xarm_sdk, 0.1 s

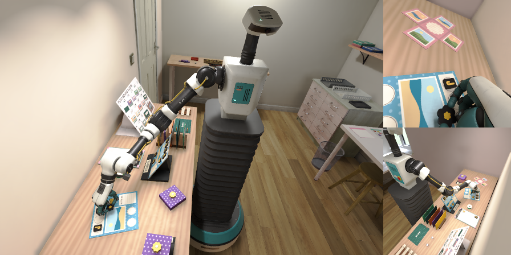R 459 -562 33, -1 17 -98, 90 -42 -9, 16, tips 18 25 107, 18 67 108, 6 45 63, -10 43 56, -22 42 51. Base. Camera 948 -231 888, -81 0 -59, -6 99 9
arm.set_servo_cartesian([459.2, -562.3, 32.7, -175.0, -8.6, 64.5])
arm.set_gripper_position(142)
arm.move_thumb(17.7, 24.9, 107.0)
arm.move_index(17.9, 67.0, 107.9)
arm.move_middle(6.5, 45.0, 62.9)
arm.move_ring(-10.0, 43.2, 55.8)
arm.move_little(-22.0, 41.7, 50.6)
base.move(0.0, 0.0, 0.0)

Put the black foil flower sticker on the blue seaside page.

arm.set_servo_cartesian([471.5, -540.0, 31.7, -176.0, -9.2, 75.2])
arm.set_gripper_position(9)
arm.move_thumb(18.4, 36.7, 102.2)
arm.move_index(19.2, 56.3, 103.4)
arm.move_middle(6.5, 45.0, 62.8)
arm.move_ring(-10.1, 43.4, 55.7)
arm.move_little(-21.6, 41.7, 50.5)
base.move(-0.1, -0.1, 0.0)
